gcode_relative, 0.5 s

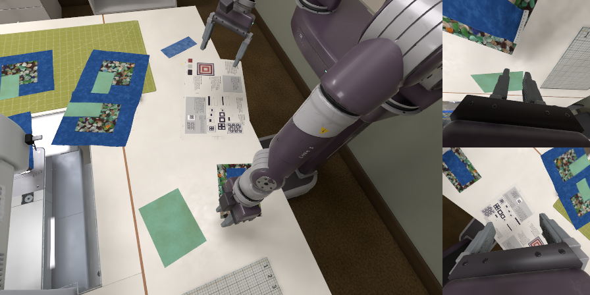R 391 -117 243, 37 17 -91, 74 -65 18, 94. L 501 293 82, 32 9 -94, 1 99 10, 30. Camera 602 391 676, -23 -43 -87, -94 32 9

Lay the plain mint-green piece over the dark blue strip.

T1 G91 G1 X0.4 Y0.2 Z0.1
T2 G91 G1 X91.8 Y21.6 Z-20.3 A-1.7 B-3.4 C11.8 S29.9
